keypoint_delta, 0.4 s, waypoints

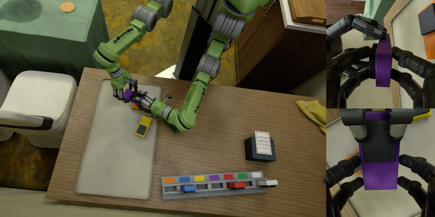R -85 856 416, 29 94 -18, -54 0 -84, 51, tips 19 -34 146, 18 33 146, -18 33 146, -18 -34 146. L -34 840 384, -81 29 51, 24 96 -16, 23, tips 19 19 146, 18 -20 146, -18 -20 146, -18 19 146. Base. Camera 981, 9 92 37, 100 -10 0

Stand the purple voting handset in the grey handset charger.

R497478503493506518500499489t500494500i500506500m500506500r500494500 L509500494497487503503516498t500479491i500530486m500530485r500471486 B500500500
